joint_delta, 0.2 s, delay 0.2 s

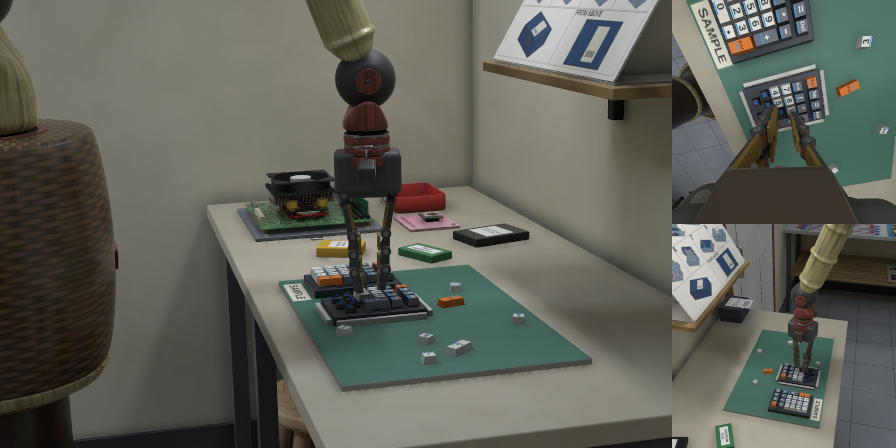R joints 10 30 40 90 0 21 -86, 548 -92 67, 0 0 -100, 97 -26 0, 19. Torso joints 373. Base. Camera 131 -1502 483, 25 94 -23, 96 -26 -3

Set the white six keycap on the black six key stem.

R563531480457501534883505 B500500500
